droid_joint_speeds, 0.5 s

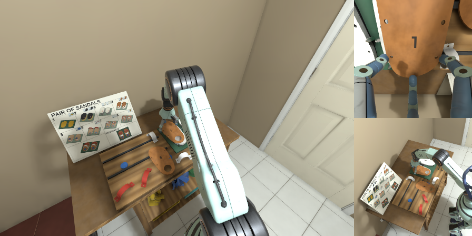R joints 37 44 81 13 39 -87, 499 -372 92, 18 -6 -98, 74 66 10, 83, tips 0 -64 148, 56 36 147, -15 9 147. Torso joints 278. Base. Camera 23 142 737, 46 -61 -65, -80 -60 0

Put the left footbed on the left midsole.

[0.05, 0.15, -0.18, 0.01, 0.06, -0.06, 0.52, 0.000, 0.000, 0.000, 0.000, 0.000, 0.000, 0.000, 0.000, 0.000, 0.000, 0.000, 0.000, 0.000]
